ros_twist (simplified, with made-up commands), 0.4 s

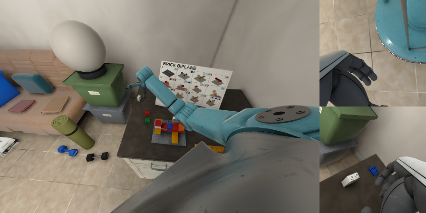R 599 -259 1007, -5 3 -100, 92 -39 -6, 27, tips 16 17 106, 16 76 108, 6 43 74. L -75 280 553, -69 6 -72, -73 -3 69, 52, tips 15 -13 124, 21 -80 125, 4 -80 125. Base. Head -34 49. Camera 95 -44 1493, 54 -37 -75, -57 -82 0

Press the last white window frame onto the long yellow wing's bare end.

right_twist: {linear: {x: 0.115, y: 0.024, z: -0.039}, angular: {x: 0.16, y: -0.20, z: -0.69}}
right_gripper: {position: 0.028}
right_thumb: {thumb_x: 0.000, thumb_y: 0.000, thumb_z: 0.000}
right_index: {index_x: 0.000, index_y: 0.000, index_z: 0.000}
right_middle: {middle_x: 0.000, middle_y: 0.000, middle_z: 0.000}
left_twist: {linear: {x: 0.000, y: 0.000, z: 0.000}, angular: {x: 0.00, y: 0.00, z: 0.00}}
left_gripper: {position: 0.052}
left_thumb: {thumb_x: 0.000, thumb_y: 0.000, thumb_z: 0.000}
left_index: {index_x: 0.000, index_y: 0.000, index_z: 0.000}
left_middle: {middle_x: 0.000, middle_y: 0.000, middle_z: 0.000}
cmd_vel: {linear: {x: 0.000, y: 0.000}, angular: {z: 0.000}}
head: {pan: 0.00, tilt: 0.00}
